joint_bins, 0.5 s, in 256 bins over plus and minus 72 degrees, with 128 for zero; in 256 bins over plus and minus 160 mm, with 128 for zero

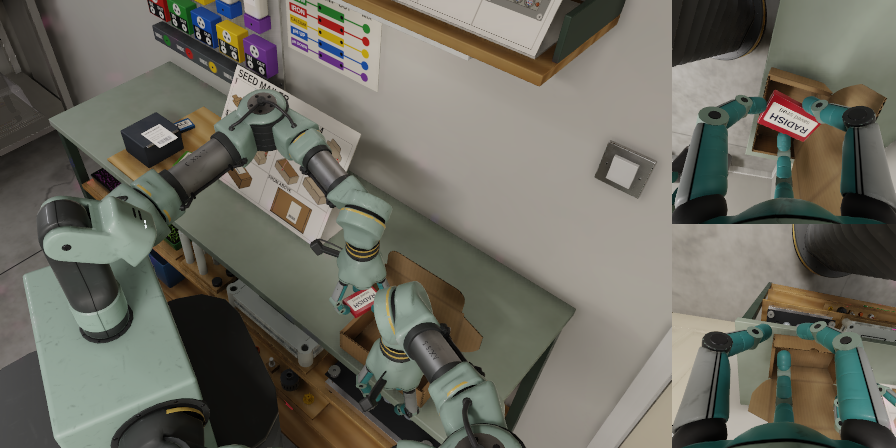R joints 116 36 -113 124 -102 87 146, 398 -150 166, 0 0 -100, 0 100 0, 34, tips 0 -24 146, 22 13 147, -22 12 147. L joints 102 23 -100 107 -111 98 121, 449 59 149, 0 0 -100, 37 93 0, 48, tips 0 32 146, 27 -15 146, -29 -17 146. Torso joints 330. Base. Camera 85 -552 1106, 32 62 -72, 89 -45 0

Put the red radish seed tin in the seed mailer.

128 128 128 128 128 128 128 61 128 128 128 128 128 128 128 128 128 116 111 125 98 124 123 132 60 128 128 128 128 128 128 128 128 128 128 128 128 128
